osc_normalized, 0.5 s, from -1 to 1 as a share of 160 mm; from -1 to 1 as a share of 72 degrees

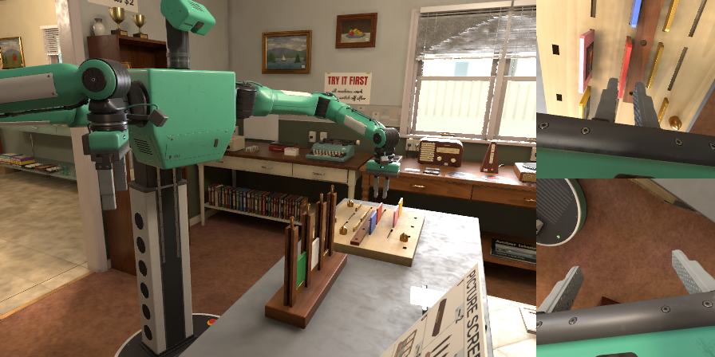R 436 -410 321, 0 0 -100, 82 -58 0, 110. L 522 528 134, 0 -1 -100, -96 -28 1, 20. Base. Camera 1106 -704 527, -66 71 -25, 73 68 1

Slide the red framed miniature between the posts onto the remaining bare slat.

[0.000, 0.000, 0.000, 0.000, 0.000, 0.000, -1.00, -0.008, 0.050, -0.025, 0.003, -0.001, 0.000, 0.64, 0.000, 0.000, 0.000]
